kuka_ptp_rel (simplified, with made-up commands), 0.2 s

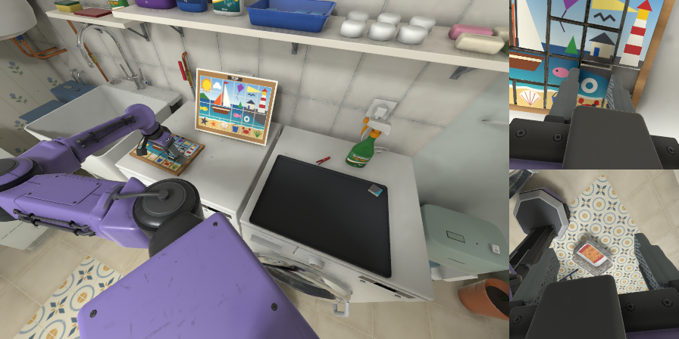R joints 151 -6 -92 82 77 -130 -37, 258 -561 464, 0 0 -100, 0 -100 0, 94. L joints 83 138 82 105 -65 -75 10, 163 688 51, 19 9 -98, 42 -91 0, 36. Torso joints 750. Base. Head 50 52. Camera 98 58 608, 39 47 -79, 77 -64 0

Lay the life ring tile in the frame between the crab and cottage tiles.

L: PTP_REL {A1 0.04, A2 0.05, A3 -0.21, A4 0.15, A5 -0.21, A6 0.21, A7 0.03}
L: GRIP(0.0)
